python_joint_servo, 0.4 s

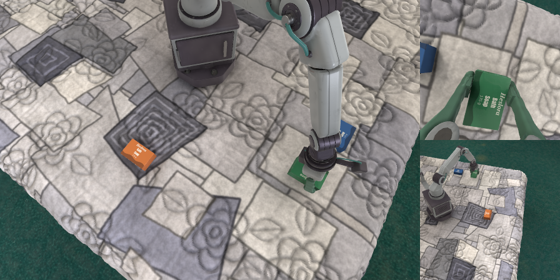R joints -22 65 81 25 17 134, 504 234 61, 24 23 -94, 71 -71 1, 59. Camera 564 -63 696, -34 4 -94, 18 98 -3
arm.servo_j([-0.385, 1.137, 1.415, 0.439, 0.296, 2.339])
arm.gripper.move(0.059)

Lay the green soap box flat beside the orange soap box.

arm.servo_j([-0.332, 1.102, 1.460, 0.489, 0.334, 2.181])
arm.gripper.move(0.053)
